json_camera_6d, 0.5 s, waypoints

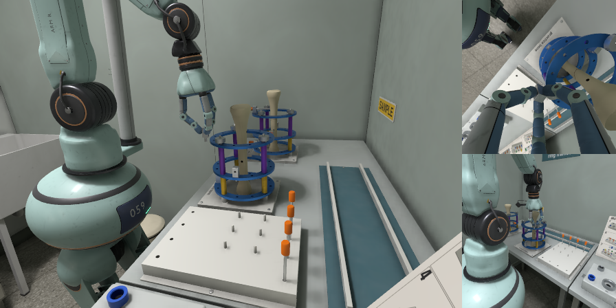R -69 -67 660, 17 93 32, 98 -15 -10, 12, tips 0 -12 145, 14 7 145, -13 7 146. Base. Camera 349, -6 -94 -33
{"arm": {"position": [-0.069, -0.067, 0.660], "rotation": [0.044, -0.328, 0.944, 0.984, -0.147, -0.097], "gripper": 0.012, "thumb": [0.000, -0.012, 0.145], "index": [0.014, 0.007, 0.145], "middle": [-0.013, 0.007, 0.146]}, "base": [0.000, 0.000, 0.000]}

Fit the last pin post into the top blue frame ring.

{"arm": {"position": [-0.051, -0.096, 0.726], "rotation": [0.286, -0.337, 0.897, 0.939, -0.087, -0.332], "gripper": 0.000, "thumb": [0.000, -0.006, 0.141], "index": [0.001, 0.003, 0.139], "middle": [0.000, 0.002, 0.139]}, "base": [0.000, 0.000, 0.000]}
